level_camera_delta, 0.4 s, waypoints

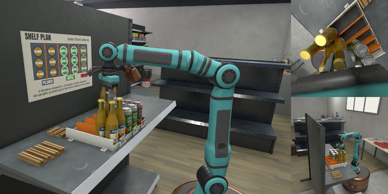R -163 266 889, 0 100 0, -65 0 76, 28. Base. Camera 460, 1 26 96, 100 -4 0

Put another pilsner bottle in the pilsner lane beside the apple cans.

R501524500500500500490 B500500500
